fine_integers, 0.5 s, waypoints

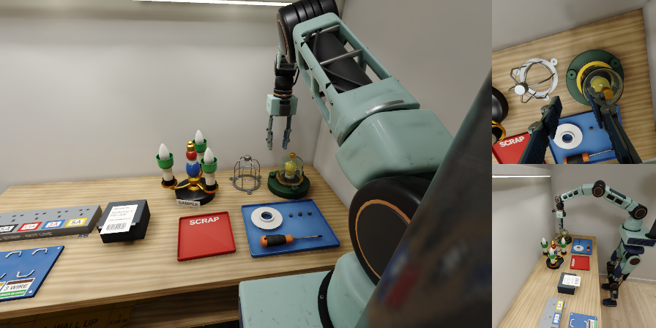R 690 -53 196, 1 0 -100, 2 -100 0, 47. Base. Camera -87 187 580, 85 -13 -51, -14 -99 2
68996,-5345,19639,-31387,-343,-95,4681,0,0,0

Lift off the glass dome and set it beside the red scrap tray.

67483,-11307,19225,-31418,-331,-18,4681,-2,5,2
